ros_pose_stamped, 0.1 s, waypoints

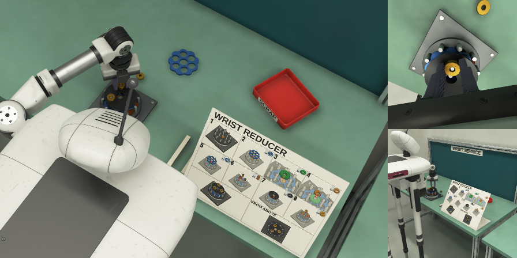R 568 237 100, 0 0 -100, 73 -69 0, 24. Base. Camera -302 -385 1791, 44 18 -88, 50 -86 7
pose: {position: {x: 0.5683, y: 0.2370, z: 0.1003}, orientation: {x: 0.919, y: 0.395, z: -0.001, w: 0.001}}
gripper: {position: 0.0242}
base: {forward: 0.0000, left: 0.0000, turn_left: 0.000}

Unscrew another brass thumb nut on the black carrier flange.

pose: {position: {x: 0.5681, y: 0.2367, z: 0.1006}, orientation: {x: 0.671, y: 0.742, z: 0.000, w: 0.001}}
gripper: {position: 0.0002}
base: {forward: 0.0006, left: -0.0003, turn_left: 0.000}
